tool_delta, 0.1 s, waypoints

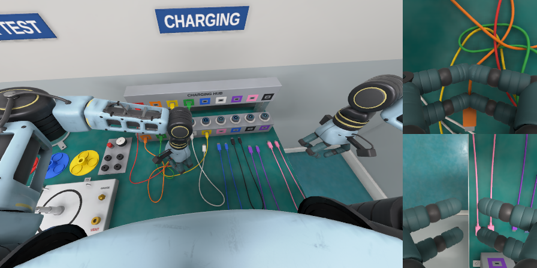R 380 414 186, 2 98 -20, -99 0 -10, 14, tips 19 -15 109, 19 15 109, -19 15 109, -19 -15 109. L -96 505 182, -18 97 -17, -70 0 72, 0, tips 19 4 108, 19 -5 110, -19 -6 110, -19 5 110. Base. Head -6 57. Camera 1333, 0 84 54, 100 0 0

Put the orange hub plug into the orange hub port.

R500500500499500500501t500500500i500500500m500500500r500500500 L509506463500500500500t500486487i500521478m500520478r500480478 B500500500
